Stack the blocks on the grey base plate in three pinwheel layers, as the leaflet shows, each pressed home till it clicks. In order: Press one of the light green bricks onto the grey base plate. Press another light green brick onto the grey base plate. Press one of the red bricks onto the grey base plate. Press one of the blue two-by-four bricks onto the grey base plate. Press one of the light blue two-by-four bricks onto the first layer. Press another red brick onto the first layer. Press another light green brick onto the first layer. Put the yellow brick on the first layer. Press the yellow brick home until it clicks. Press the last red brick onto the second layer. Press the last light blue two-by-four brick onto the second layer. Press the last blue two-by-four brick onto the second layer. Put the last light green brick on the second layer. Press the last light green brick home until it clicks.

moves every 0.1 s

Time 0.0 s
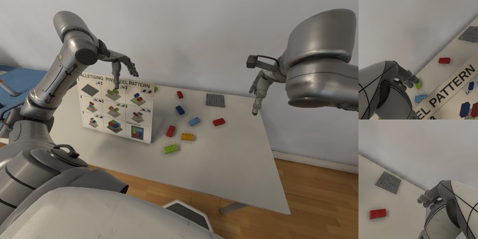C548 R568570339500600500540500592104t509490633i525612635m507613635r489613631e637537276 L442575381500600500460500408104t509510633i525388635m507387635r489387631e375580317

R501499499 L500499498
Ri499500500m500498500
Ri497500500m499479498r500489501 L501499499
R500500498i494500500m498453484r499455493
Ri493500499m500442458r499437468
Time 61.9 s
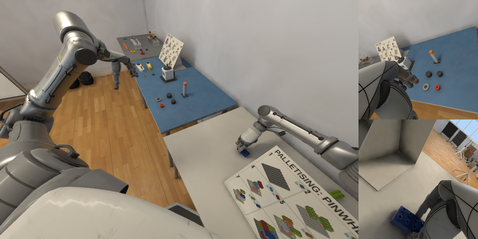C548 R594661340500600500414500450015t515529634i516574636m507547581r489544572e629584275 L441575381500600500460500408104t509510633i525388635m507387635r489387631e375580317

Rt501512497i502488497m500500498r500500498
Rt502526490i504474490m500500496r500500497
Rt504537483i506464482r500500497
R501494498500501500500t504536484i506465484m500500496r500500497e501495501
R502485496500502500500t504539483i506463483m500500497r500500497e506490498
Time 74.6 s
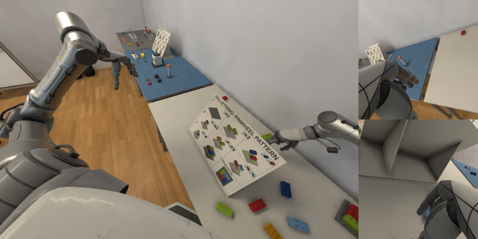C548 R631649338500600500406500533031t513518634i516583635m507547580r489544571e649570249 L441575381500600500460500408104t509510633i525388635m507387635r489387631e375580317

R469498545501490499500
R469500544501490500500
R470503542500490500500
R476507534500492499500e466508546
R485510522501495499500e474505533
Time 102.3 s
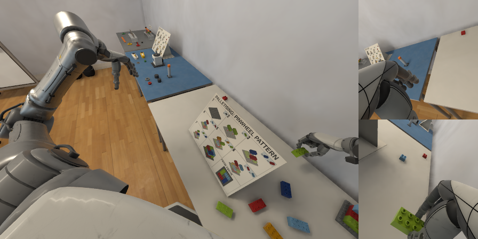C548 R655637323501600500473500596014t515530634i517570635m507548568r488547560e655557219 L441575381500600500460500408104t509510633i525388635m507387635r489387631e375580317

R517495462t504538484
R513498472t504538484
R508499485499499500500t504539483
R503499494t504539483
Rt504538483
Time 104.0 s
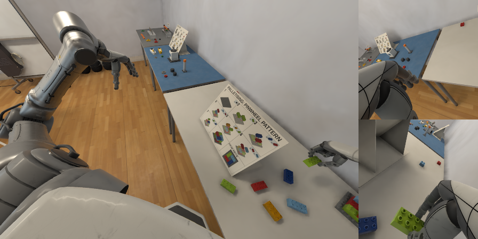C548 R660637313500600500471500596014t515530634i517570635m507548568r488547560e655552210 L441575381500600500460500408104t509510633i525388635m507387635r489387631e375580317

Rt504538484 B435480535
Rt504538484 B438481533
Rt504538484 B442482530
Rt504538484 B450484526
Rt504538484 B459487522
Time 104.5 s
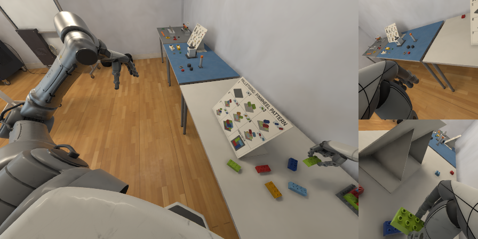C548 R660636314500600500471500596014t515530634i517570635m507548568r488547560e656553211 L442575381500600500460500408104t509510633i525388635m507387635r489387631e376580318

Rt504538484 B470491516
Rt504538484 B482495510
Rt504538484
Rt504538484
Rt504538484
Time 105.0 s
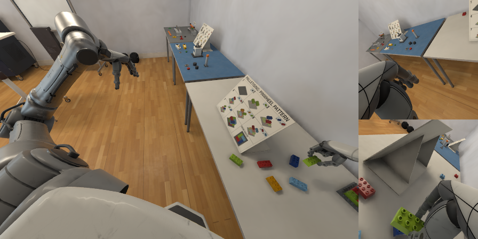C548 R660637314500600500471500596014t515530634i517570635m507548568r488547560e655553211 L442575381500600500460500408104t509510633i525388635m507387635r489387631e375580318

Rt504538484
Rt504538484
Rt504538484
Rt504538484
Rt504538484
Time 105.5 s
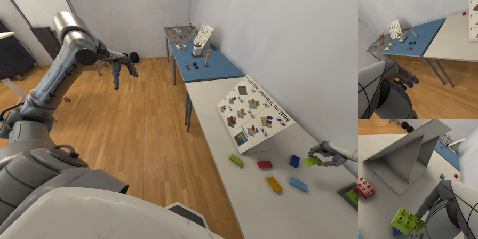C548 R660637314500600500471500596014t515530634i517570635m507548568r488547560e655552210 L441575381500600500460500408104t509510633i525388635m507387635r489387631e375580317

Rt504538484
Rt504538484
R500499498t504538484
R508499493t504538484
R518499486t504538484
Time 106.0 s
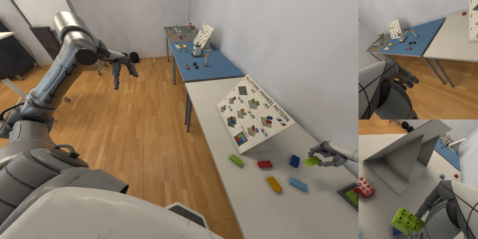C548 R661637313500600500471500596014t515530634i517570635m507548568r488547560e655552210 L441575381500600500460500408104t509510633i525388635m507387635r489387631e375580317

R532500477500499500500t504538484
R541502471t504538484
R548505469500499500500t504538484
R549507470500499500500t504538484
R550509472t504538484
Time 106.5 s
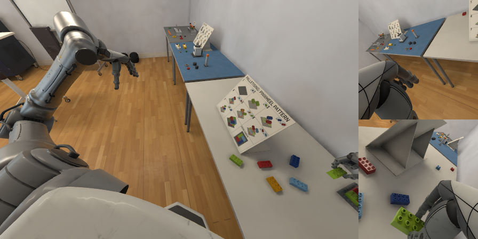C548 R682639299500600500470500595014t515530634i517570635m507548568r488547560e655554205 L441575381500600500460500408104t509510633i525388635m507387635r489387631e375580317

R550510473500499500500t504538484e500518509
R547511473499499500500t504538484e500519514
R544511475t504538484e499520518
R531511482t504538484e500518519
R515512491t504538484
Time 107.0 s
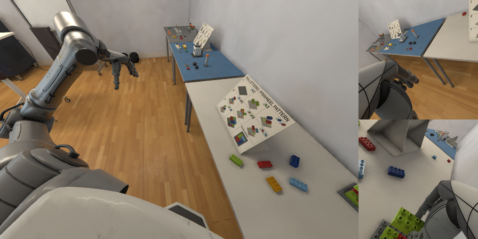C548 R704645287499600500469499595014t515530634i517570635m507548568r488547560e654563211 L441575381500600500460500408104t509510633i525388635m507387635r489387631e375580317

R504507497t504538484
Rt504538484
Rt504538484
Rt504538484
Rt504538484
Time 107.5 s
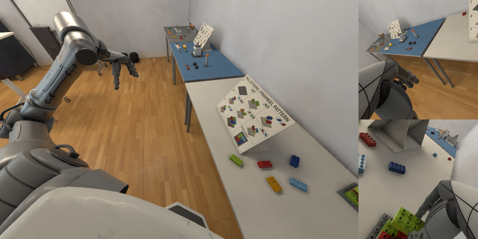C548 R706647286500600500469500595014t515530634i517570635m507548568r488547560e654565213 L441575381500600500460500408104t509510633i525388635m507387635r489387631e375580317

Rt504538484
R499499500t504538484
R499498500t504538484
Rt504538484
R499498500t504538484
Rt504538484
Rt504538484
R498500497t504538484
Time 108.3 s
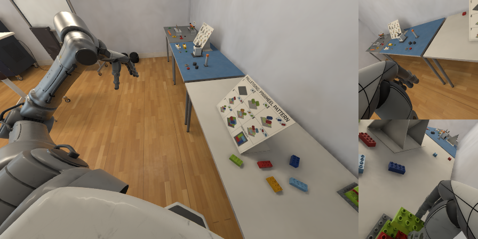C548 R706647287500600500469500595014t515530634i517570635m507548568r488547560e654565213 L441575381500600500460500408104t509510633i525388635m507387635r489387631e375580317

R497501492501500500500t504538484
R497502490t504538484
R498503493t504538484
R498505498501500500500t504538484
R499508500t504538484i507462482
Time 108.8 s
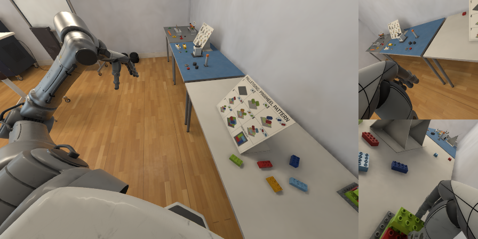C548 R705649284500600501469499595014t515530634i517570635m507548568r488547560e654565210 L441575381500600500460500408104t509510633i525388635m507387635r489387631e375580317

R499509500t504538484
R501509498t504538484
R501506498t503538484
R501504498t503538484
R500502499t503538484
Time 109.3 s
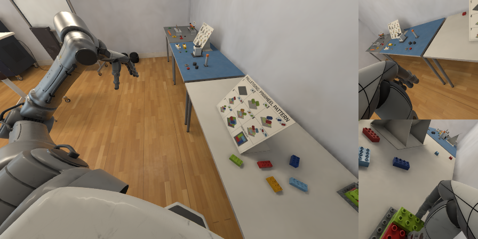C548 R706653284500600501469499595014t515530634i516570635m507548568r488547560e654568212 L441575381500600500460500408104t509510633i525388635m507387635r489387631e375580317

R500502499t503538484
R500502499t503538484
R499503499t503538484
R498504499t503538484
R497507499t503538484
